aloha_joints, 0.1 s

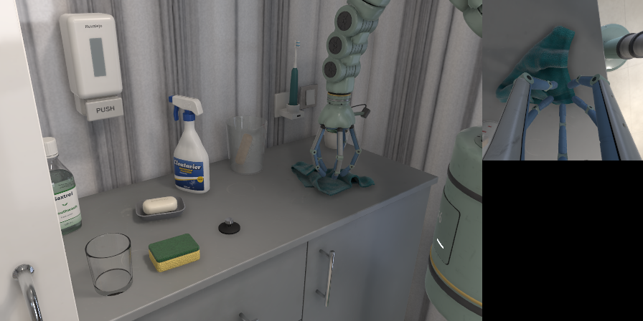R joints 41 16 0 25 0 11 -111, 366 -295 62, -1 0 -100, 35 94 0, 41, tips 0 -27 192, 25 -8 191, 16 22 191, -16 22 192, -25 -8 192. Torso joints 249. Camera 354 778 535, 23 -89 -39, -97 -25 0
[0.718, 0.283, 0.001, 0.434, -0.008, 0.187, -1.931, 0.23, 0.000, -0.027, 0.192, 0.025, -0.008, 0.191, 0.016, 0.022, 0.191, -0.016, 0.022, 0.192, -0.025, -0.008, 0.192, 0.249]

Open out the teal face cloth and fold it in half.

[0.717, 0.298, 0.001, 0.437, -0.013, 0.165, -1.928, 0.23, 0.000, -0.027, 0.192, 0.026, -0.009, 0.191, 0.016, 0.022, 0.191, -0.016, 0.022, 0.192, -0.026, -0.009, 0.192, 0.249]
